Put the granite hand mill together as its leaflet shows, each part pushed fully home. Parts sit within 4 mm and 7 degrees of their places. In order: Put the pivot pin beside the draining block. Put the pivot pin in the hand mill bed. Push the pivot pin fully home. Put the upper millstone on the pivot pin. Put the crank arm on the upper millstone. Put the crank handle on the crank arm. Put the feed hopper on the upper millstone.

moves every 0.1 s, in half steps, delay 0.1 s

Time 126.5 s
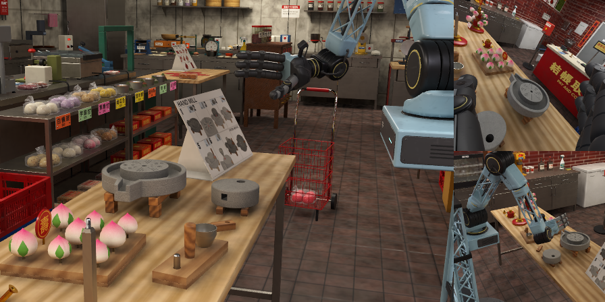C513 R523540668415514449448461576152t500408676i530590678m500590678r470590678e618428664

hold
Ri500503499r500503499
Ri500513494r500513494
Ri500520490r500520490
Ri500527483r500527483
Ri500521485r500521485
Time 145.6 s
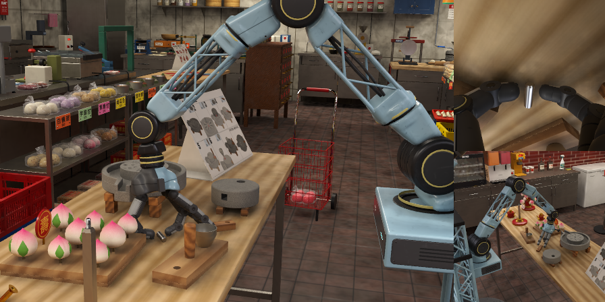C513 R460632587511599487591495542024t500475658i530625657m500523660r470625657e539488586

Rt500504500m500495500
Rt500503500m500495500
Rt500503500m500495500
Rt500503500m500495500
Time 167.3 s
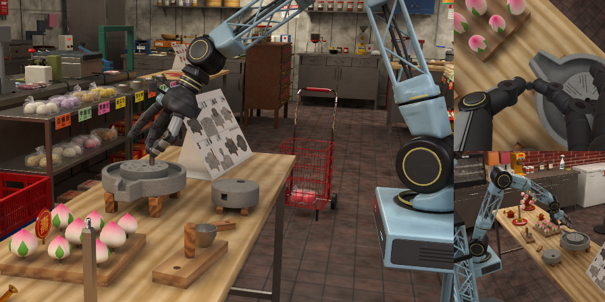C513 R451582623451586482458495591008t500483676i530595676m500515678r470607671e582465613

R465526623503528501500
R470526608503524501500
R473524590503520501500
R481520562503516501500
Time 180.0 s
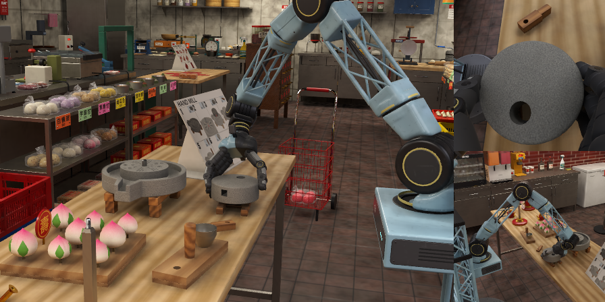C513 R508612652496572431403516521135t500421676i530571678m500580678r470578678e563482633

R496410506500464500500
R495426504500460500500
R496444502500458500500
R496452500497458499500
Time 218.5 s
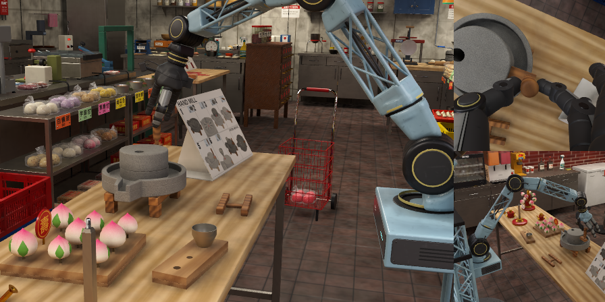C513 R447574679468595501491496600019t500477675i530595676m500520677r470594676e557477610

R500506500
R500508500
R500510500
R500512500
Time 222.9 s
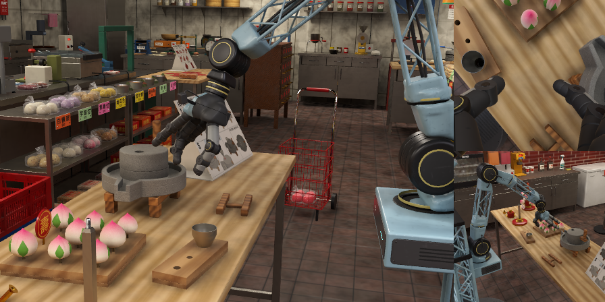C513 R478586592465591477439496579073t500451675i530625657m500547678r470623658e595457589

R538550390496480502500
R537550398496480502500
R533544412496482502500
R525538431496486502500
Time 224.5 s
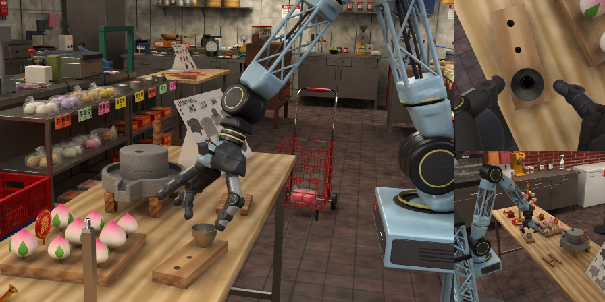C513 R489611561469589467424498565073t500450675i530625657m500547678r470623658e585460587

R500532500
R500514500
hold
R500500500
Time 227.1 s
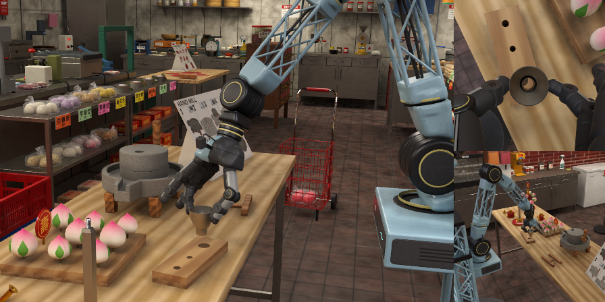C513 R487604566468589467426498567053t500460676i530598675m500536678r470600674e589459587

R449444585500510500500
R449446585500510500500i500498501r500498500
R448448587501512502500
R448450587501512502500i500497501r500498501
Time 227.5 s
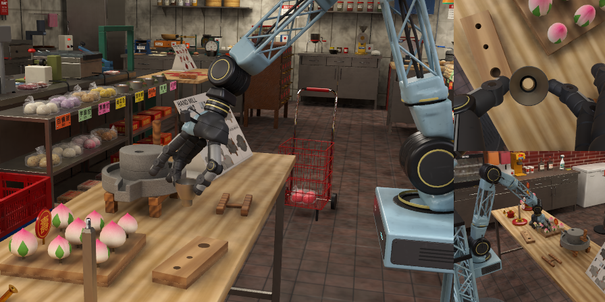C513 R475591585466589470432498573053t500460676i530597676m500536678r470597675e589459590

R448452587500512500500
R446452588500512500500
R446452588501512502500
R447456590503512501500e467512510
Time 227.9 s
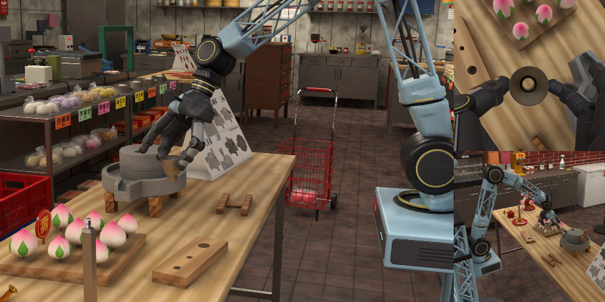C513 R464581603463589473438498578053t500460676i530594676m500536678r470596676e585461593

R447458590502512499500
R444462589500512500500
R444464593501512502500
R445470595501512502500
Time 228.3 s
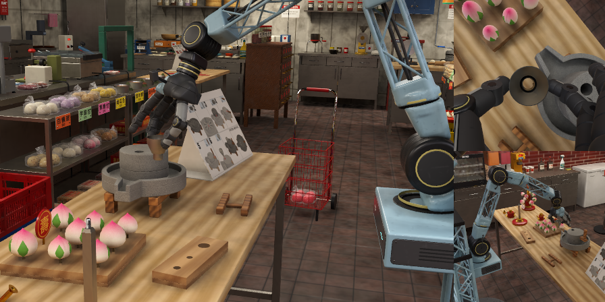C513 R453573621461589476444498583053t500460676i530594676m500536678r470596676e576464597

R443478591501512502500
R450494582501512502500
R460510569501510502500
R475520543501506502500
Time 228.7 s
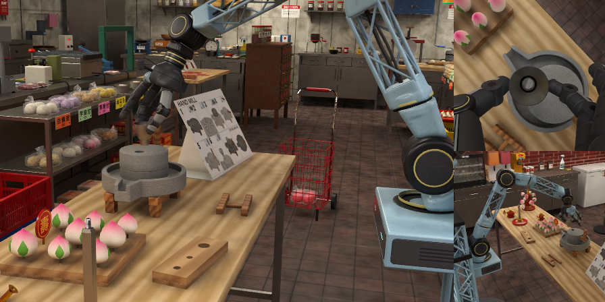C513 R442570639459589480451498587053t500460676i530594676m500536678r470596676e566470603

R487524521501504502500
R496516506
hold
hold
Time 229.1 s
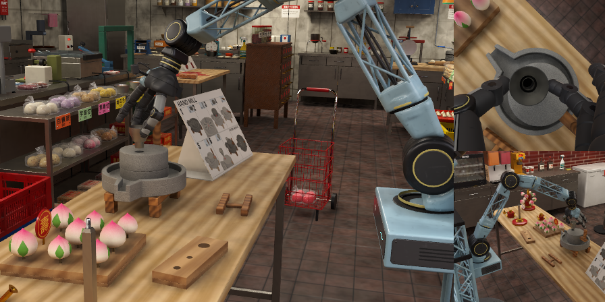C513 R440573644458589481453497588053t500460676i530594676m500536678r470596676e563472604

hold
hold
R499504498
R501510497
R501512497501500497500
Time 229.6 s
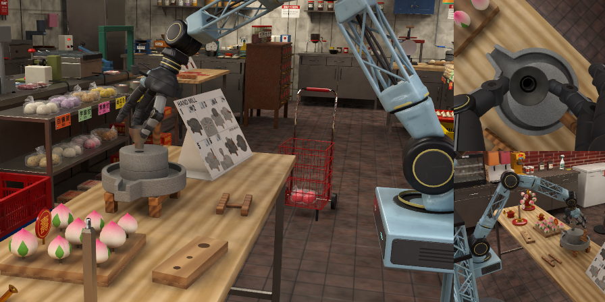C513 R440574644458589481453497588053t500460676i530594676m500536678r470596676e564472604

R500510500
R498508501
R500510500
R500510500
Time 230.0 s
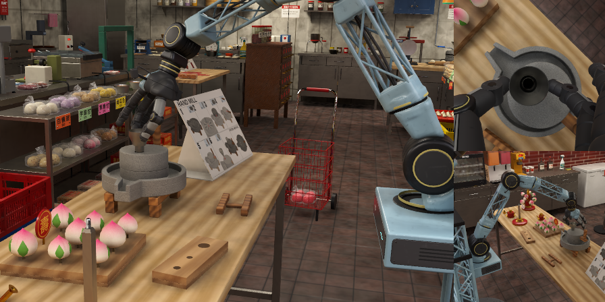C513 R440576643459589481453497588053t500460676i530594676m500536678r470596676e562472604

R500510500
R500510500
R502508499
R502508499
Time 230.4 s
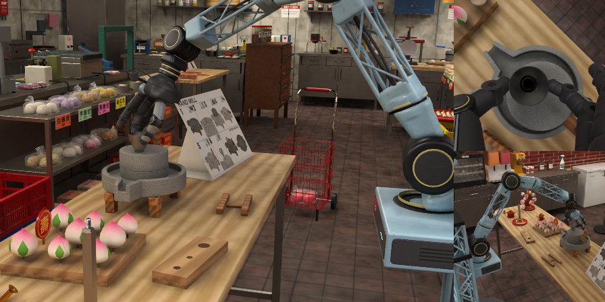C513 R440578643459589481453497588053t500460676i530594676m500536678r470596676e562473605

R500510500
R500512500
R500510500
R500506500
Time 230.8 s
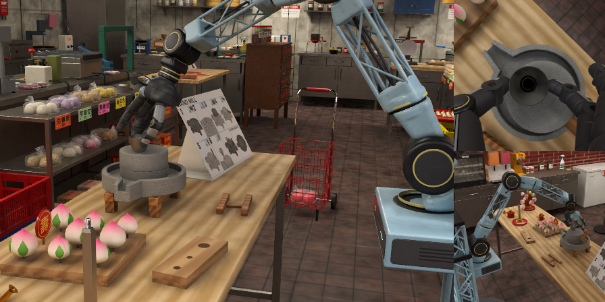C513 R440580643459589481453497588053t500460676i530594676m500536678r470596676e561473605

hold
R500504500
hold
R500500500
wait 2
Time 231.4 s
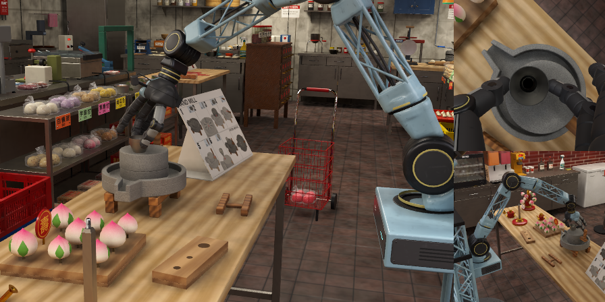C513 R440581643459589481453497588053t500460676i530594676m500536678r470596676e561473605

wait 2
R500502500t500505499m500493499
R500504500t500499500m500499500
Rm500501500
Rt500499500
Rt500499500m500501500
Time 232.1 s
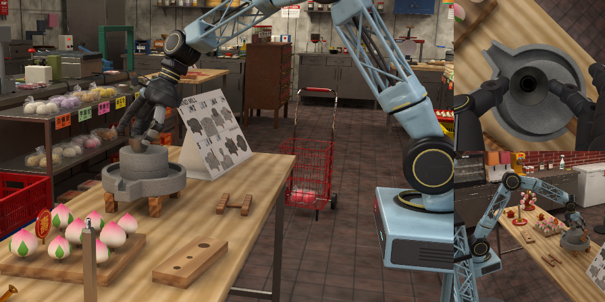C513 R440581643459589481453497588055t500459676i530594676m500538678r470596676e561473605

Rm500501500
Rt500495500i500502499m500505500r500502499
Rt500495500i500515492m500505500r500515492
Rt500496500i500520489r500520488
R500496500t500499500i500520488r500520487
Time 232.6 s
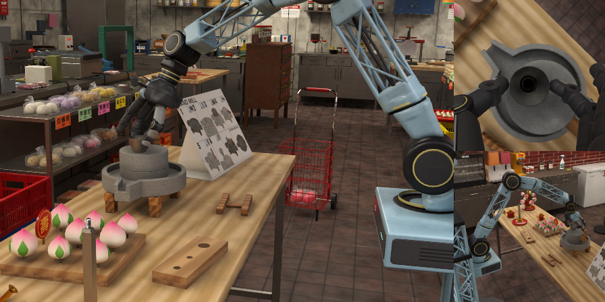C513 R440581643459589481453497588064t500455676i530603672m500542678r470605672e561473605

R500484500t500496500i500515489m500504500r500514489
R501468502t500493500i500510492m500507500r500509492
R503454501t500490500i500506494m500510500r500506495
R503442503499500503500t500489500i500504497m500511500
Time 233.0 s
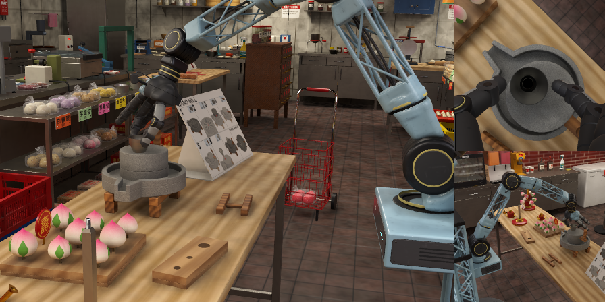C513 R440578643459589481453497588071t500452676i530621660m500546678r470621660e562473605

R511428506496500506500t500488500m500511500
R520416511491500510500t500488500m500511500
R525416513489500511500t500488500m500512500
R528428514489500511500t500487500m500512500
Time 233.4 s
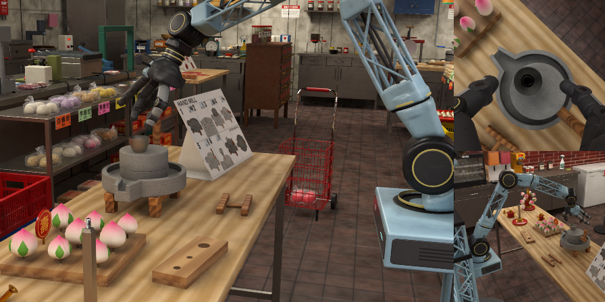C513 R442562645455586478454498589101t500437676i530625657m500561678r470625657e571468605

R522452510491498510500t500489500m500510500
R517472508493498509500t500493500
R509488505t500496500
Rt500498500
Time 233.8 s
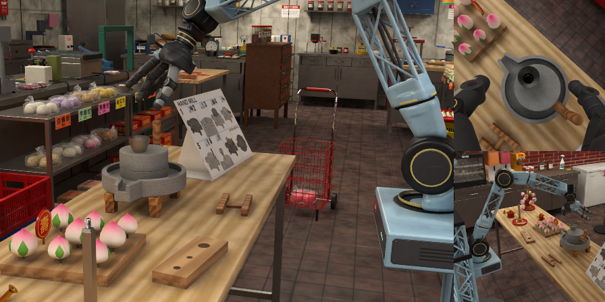C513 R446553647449582473453500588123t500426676i530625657m500573678r470625657e576465606

Rt500499500
hold
hold
hold
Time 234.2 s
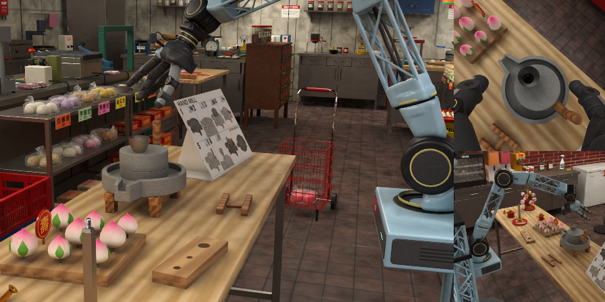C513 R447552647449582473453500588125t500425676i530625657m500573678r470625657e576465606

hold
hold
hold
hold
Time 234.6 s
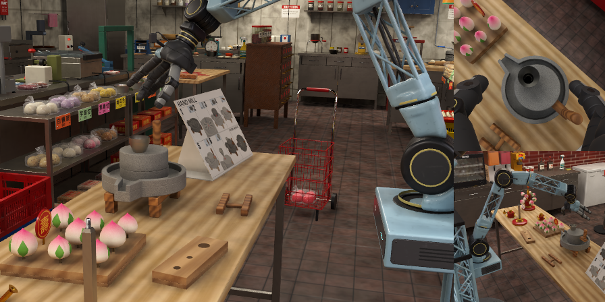C513 R447552647449582473453500588125t500425676i530625657m500573678r470625657e576465606

hold
hold
hold
hold
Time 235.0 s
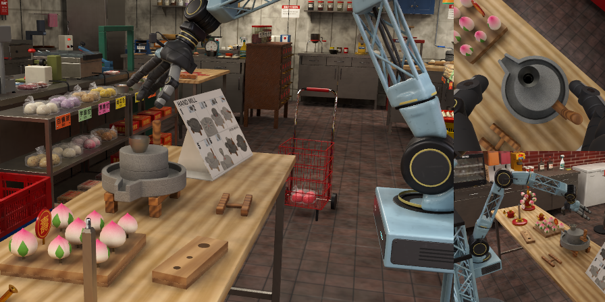C513 R447552647449582473453500588125t500425676i530625657m500573678r470625657e576465606

done
